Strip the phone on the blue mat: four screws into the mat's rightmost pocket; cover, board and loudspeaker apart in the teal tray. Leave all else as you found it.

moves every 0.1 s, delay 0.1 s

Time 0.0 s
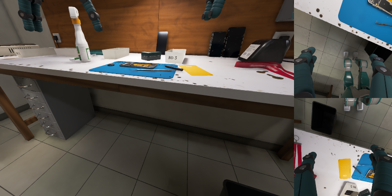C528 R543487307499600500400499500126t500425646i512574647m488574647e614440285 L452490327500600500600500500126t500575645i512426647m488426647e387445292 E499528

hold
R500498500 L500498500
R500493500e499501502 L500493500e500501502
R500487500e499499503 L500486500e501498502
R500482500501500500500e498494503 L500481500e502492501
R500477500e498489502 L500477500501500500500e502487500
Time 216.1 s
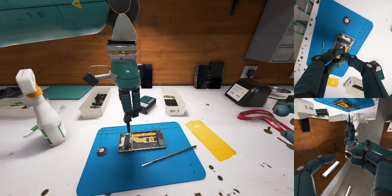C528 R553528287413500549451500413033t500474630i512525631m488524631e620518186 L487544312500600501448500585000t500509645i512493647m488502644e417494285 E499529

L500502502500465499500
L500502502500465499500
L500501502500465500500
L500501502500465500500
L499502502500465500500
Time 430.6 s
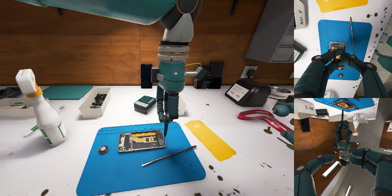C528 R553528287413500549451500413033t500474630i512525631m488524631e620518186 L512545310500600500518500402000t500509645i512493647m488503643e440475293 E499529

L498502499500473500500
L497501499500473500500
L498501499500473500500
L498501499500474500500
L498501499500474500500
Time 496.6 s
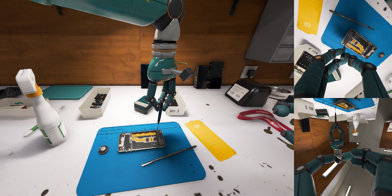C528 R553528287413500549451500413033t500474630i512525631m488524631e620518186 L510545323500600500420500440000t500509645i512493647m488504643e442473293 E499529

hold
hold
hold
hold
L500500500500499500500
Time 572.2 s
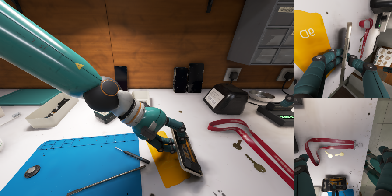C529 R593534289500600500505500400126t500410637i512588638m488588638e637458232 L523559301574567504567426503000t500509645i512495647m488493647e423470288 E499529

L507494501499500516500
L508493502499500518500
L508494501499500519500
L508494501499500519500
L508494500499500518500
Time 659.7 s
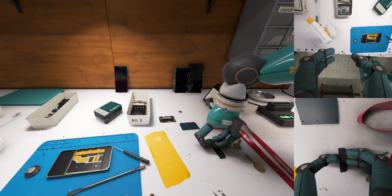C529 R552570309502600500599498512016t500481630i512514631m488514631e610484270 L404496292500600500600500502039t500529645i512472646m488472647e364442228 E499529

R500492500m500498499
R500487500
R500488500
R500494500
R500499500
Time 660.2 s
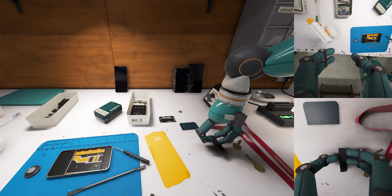C529 R552565309501600501599499512016t500482630i512514631m488514631e611482270 L404496292500600500600500502039t500529645i512472646m488472647e364442228 E499529

hold
hold
hold
hold
R486497501
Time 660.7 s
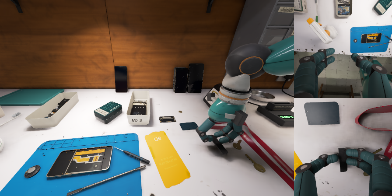C529 R552565309501600500599498512016t500482630i512514631m488514631e611482270 L404496292500600500600500502039t500529645i512472646m488472647e364442228 E499529

R471494502
R460493504
R454494504
R449495504
R446496504
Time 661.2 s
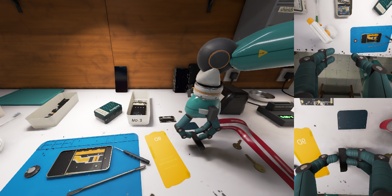C529 R533562310502600500599498512016t500482630i512514631m488514631e600484277 L404496292500600500600500502039t500529645i512472646m488472647e364442228 E499529

R444497504
R445498504
R447498504
R452499504
R459501504501500499500t500502499
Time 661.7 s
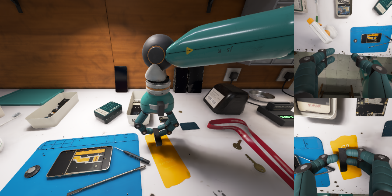C529 R504561312502600500599498512016t500482630i512514631m488514631e575488286 L404496292500600500600500502039t500529645i512472646m488472647e364442228 E499529

R466503503
R480502501
R494501500
hold
hold
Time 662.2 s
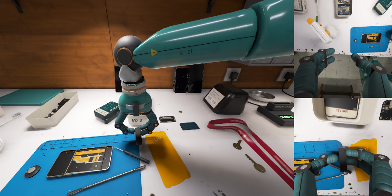C529 R492562313503600501599497512016t500481630i512514631m488514631e560488288 L404496292500600500600500502039t500529645i512472646m488472647e364442228 E499529

hold
hold
hold
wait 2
Rm500497498
hold
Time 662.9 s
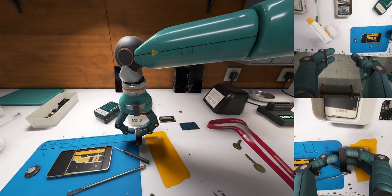C529 R492562313503600501599497512016t500481630i512514631m488514631e560488288 L404496292500600500600500502039t500529645i512472646m488472647e364442228 E499529

hold
Rm500498499
Ri500498500
hold
hold
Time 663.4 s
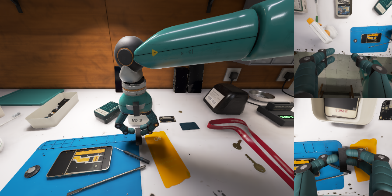C529 R492562313503600501599497512016t500481630i512514631m488514631e560488288 L404496292500600500600500502039t500529645i512472646m488472647e364442228 E499529

hold
Ri500498499
Rt500503499
hold
hold
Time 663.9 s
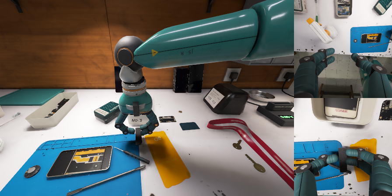C529 R492562313503600501599497512016t500481630i512514631m488514631e560488288 L404496292500600500600500502039t500529645i512472646m488472647e364442228 E499529

hold
hold
hold
hold
hold
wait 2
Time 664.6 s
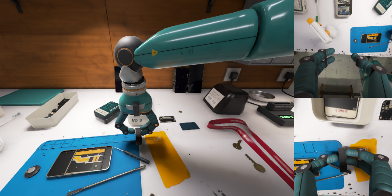C529 R492562313503600501599497512016t500481630i512514631m488514631e560488288 L404496292500600500600500502039t500529645i512472646m488472647e364442228 E499529

hold
hold
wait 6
Ri500498498
hold
hold
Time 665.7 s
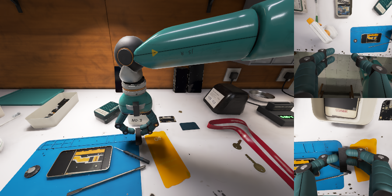C529 R492562313503600501599497512016t500481630i512514631m488514631e560488288 L404496292500600500600500502039t500529645i512472646m488472647e364442228 E499529

R496504501i500498499
R491509502
R488513502
R488513502
R491509502
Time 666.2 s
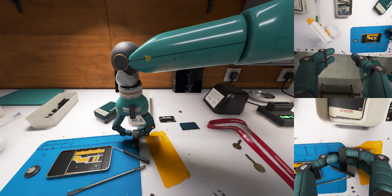C529 R489565314503600500599497512016t500481630i512514631m488514631e556490287 L404496292500600500600500502039t500529645i512472646m488472647e364442228 E499529

hold
hold
hold
hold
R500501500t500503498
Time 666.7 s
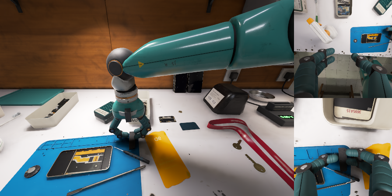C529 R487567314503600501599497512016t500481630i512514631m488514631e553491286 L404496292500600500600500502039t500529645i512472646m488472647e364442228 E499529

R500502500
R500503499
R500503499
R499503499
hold
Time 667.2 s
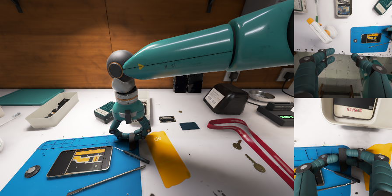C529 R487568314503600501599497512016t500481630i512514631m488514631e553492286 L404496292500600500600500502039t500529645i512472646m488472647e364442228 E499529

R500501500
hold
hold
Ri500498499m500498499
Rt500501500m500499500
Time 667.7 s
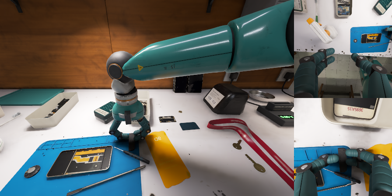C529 R487569314503600501599497512014t500483629i512514630m488513630e552492286 L404496292500600500600500502039t500529645i512472646m488472647e364442228 E499529

Rt500500501i500499500m500499500
Rt500499500i500501500m500501500
Rt500497500i500503500m500503500
Rt500494500i500508500m500508500
Rt500496500
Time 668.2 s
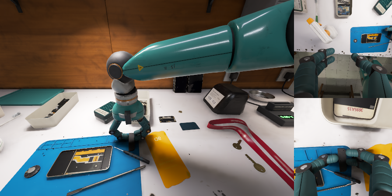C529 R487569314503600501599497512017t500481629i512515630m488515630e552492286 L404496292500600500600500502039t500529645i512472646m488472647e364442228 E499529

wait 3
Ri500501500
hold
hold
R500500499
R501500496
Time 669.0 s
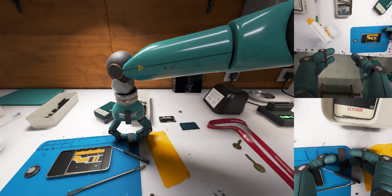C529 R487569314503600501599497512026t500478629i512521630m488521631e552492286 L404496292500600500600500502039t500529645i512472646m488472647e364442228 E499529

R501500494
R501500493
R501500494
hold
hold
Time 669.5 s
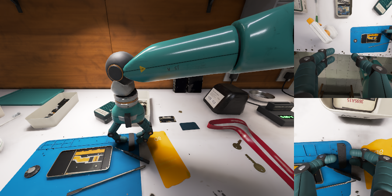C529 R487569311503600501599497512026t500478629i512522630m488521631e554492286 L404496292500600500600500502039t500529645i512472646m488472647e364442228 E499529

hold
Rt500505500i500495500m500495500
hold
Ri500495500m500495500
Rt500503500i500495500m500495500
Ri500495500m500495500
Rt500503500i500495500m500495500
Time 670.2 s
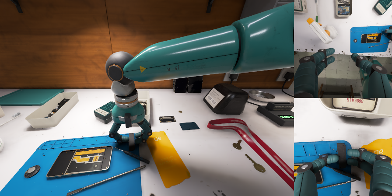C529 R487569311503600501599497512016t500483629i512516630m488516631e554492286 L404496292500600500600500502039t500529645i512472646m488472647e364442228 E499529

Rt500503500i500495500m500495500
Rt500499500i500499500m500499500
Rt500502498i500499498m500498498
Ri500499498
Rt500504498i500498499m500497498
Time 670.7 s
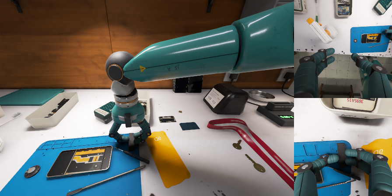C529 R487569311503600501599497512012t500483630i512513631m488512631e554492286 L404496292500600500600500502039t500529645i512472646m488472647e364442228 E499529

Rm500497499
hold
Ri500497499
hold
hold
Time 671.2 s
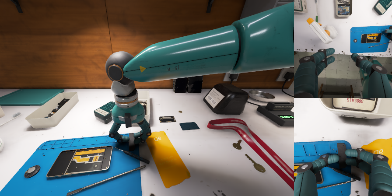C529 R487569311503600501599497512012t500483630i512513631m488513631e554492286 L404496292500600500600500502039t500529645i512472646m488472647e364442228 E499529

hold
R500497500
R501494500
R506491502
R512490503
R515489504
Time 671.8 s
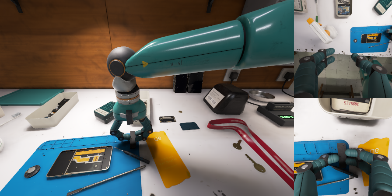C529 R489566312503600501599497512012t500483630i512513631m488513631e556491287 L404496292500600500600500502039t500529645i512472646m488472647e364442228 E499529

R515490503
R509494502
hold
R500500500
hold
R501499500499498500500
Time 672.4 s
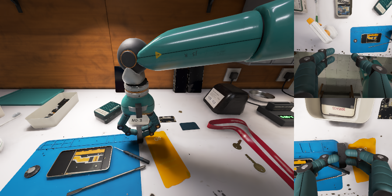C529 R494563313503600501599497512012t500483630i512513631m488513631e561489287 L404496292500600500600500502039t500529645i512472646m488472647e364442228 E499529

R507498499499487500500
R514496497500476500500
R520496496500471500500
R523497495500471500500
R526499495500471500500
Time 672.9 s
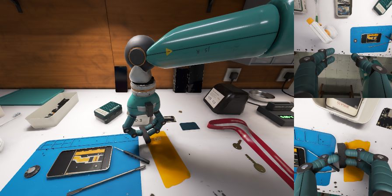C529 R499561312502600501591497541012t500483630i512513631m488513631e567486288 L404496292500600500600499502039t500529645i512472646m488472647e364442228 E499529

R527500494499470500500
R529501494499470500500
R530502494499471500500
R529502494500471500500
R528503494500470500500
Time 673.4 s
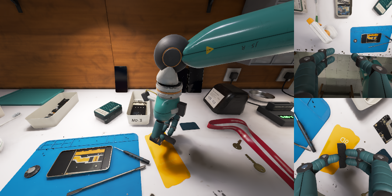C529 R514561309501600502556498583012t500483630i512513631m488513631e582483286 L404496292501600500600499502039t500529645i512472646m488472647e364442228 E499529

R527504495499470500500
R524504495499471500500
R521506496500471500500
R517507497500472500500
R509504498500482500500
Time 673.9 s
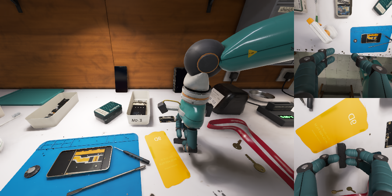C529 R528563306500600502504498600012t500483630i512513631m488513631e594479282 L404496292500600500600499502039t500529645i512472646m488472647e364442228 E499529

R503501499
hold
hold
R491505496
R483510493500499500500
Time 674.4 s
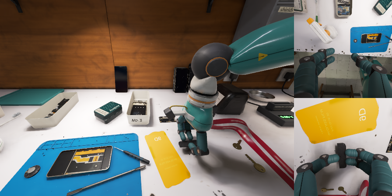C529 R530565306500600502488498599012t500483630i512513631m488513631e596479281 L404496292500600500600500502039t500529645i512472646m488472647e364442228 E499529

R487511494
R495508498
R500504500
hold
R500500500
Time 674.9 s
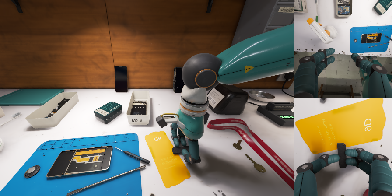C529 R526569303500600502487498599012t500483630i512513631m488513631e592482282 L404496292500600500600500502039t500529645i512472646m488472647e364442228 E499529

hold
hold
R500502500
R500503500
R500504500
R500504500
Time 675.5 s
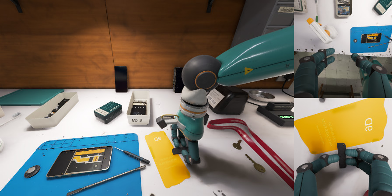C529 R525570304500600502487498599012t500483630i512513631m488513631e592483282 L404496292500600500600500502039t500529645i512472646m488472647e364442228 E499529

R500500500
hold
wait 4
Rt500502499i500498499
Rt500501500i500499500m500499500
Rt500499500i500501500m500501500
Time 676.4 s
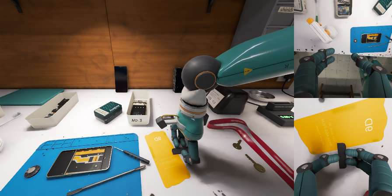C529 R525570304500600502487498599012t500483630i512513631m488513631e592483282 L404496292500600500600500502039t500529645i512472646m488472647e364442228 E499529

Rt500498500i500502500m500502500
Rt500496500i500504500m500504500
Rt500493500i500509500m500509500
Rt500494500i500509500m500509500
hold
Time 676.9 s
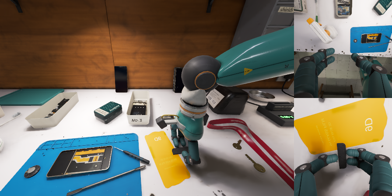C529 R525570304500600502487498599020t500479630i512517631m488516631e592483282 L404496292500600500600500502039t500529645i512472646m488472647e364442228 E499529

hold
hold
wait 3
R500499500
R501498500
R504498500
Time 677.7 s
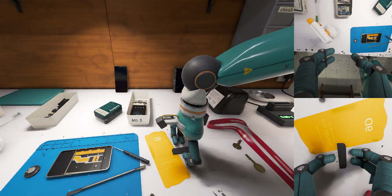C529 R526569304500600502487498599031t500475630i512523631m488523631e592483282 L404496292500600500600500502039t500529645i512472646m488472647e364442228 E499529

R507499500
R508500500
R508500500
R505500500
R502500500
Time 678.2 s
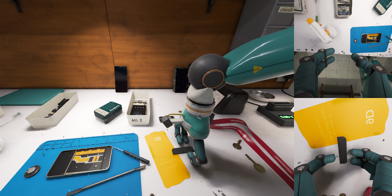C529 R529569304500600502487498599031t500475630i512523631m488523631e595482281 L404496292500600500600500502039t500529645i512472646m488472647e364442228 E499529

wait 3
R500501500
R500502500
R500503500
R500503500
R500503500
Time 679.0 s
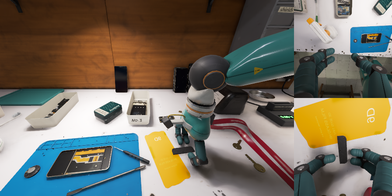C529 R529570304500600502487498599031t500475630i512523631m488523631e595482281 L404496292500600500600500502039t500529645i512472646m488472647e364442228 E499529

R500503500
R500500500
hold
hold
hold
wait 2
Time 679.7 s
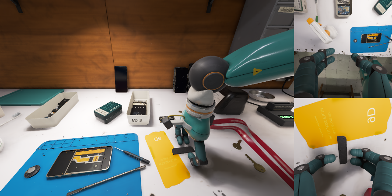C529 R529570304500600502487498599031t500475629i512523631m488523631e595482281 L404496292500600500600500502039t500529645i512472646m488472647e364442228 E499529

Rt500507500i500495500m500495500
hold
Ri500495500m500495500
Ri500495500m500495500
Rt500501500i500495500m500495500
Rt500502500i500495500m500495500
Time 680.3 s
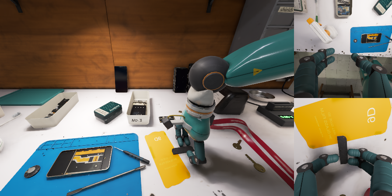C529 R529570304500600502487498599018t500482629i512517631m488517631e595482281 L404496292500600500600500502039t500529645i512472646m488472647e364442228 E499529

Rt500498500i500499500m500499500
Rt500500499i500499499m500499499
hold
Rt500503499i500498499m500497499
hold
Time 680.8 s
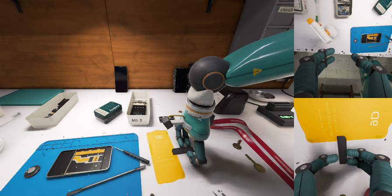C529 R529570304500600502487498599017t500481629i512515630m488515631e595482281 L404496292500600500600500502039t500529645i512472646m488472647e364442228 E499529

Rm500498499
hold
hold
hold
hold
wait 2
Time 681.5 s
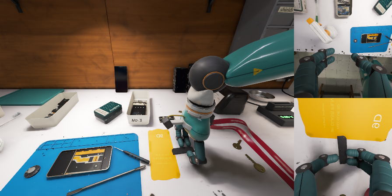C529 R529570304500600502487498599016t500482630i512515630m488515631e595482281 L404496292500600500600500502039t500529645i512472646m488472647e364442228 E499529

hold
hold
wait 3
Rm500498500
hold
hold
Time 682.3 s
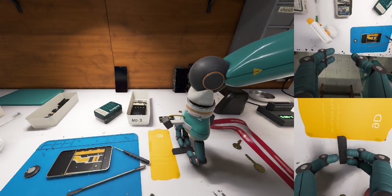C529 R529570304500600502487498599016t500482630i512515630m488515631e595482281 L404496292500600500600500502039t500529645i512472646m488472647e364442228 E499529

hold
hold
hold
hold
hold
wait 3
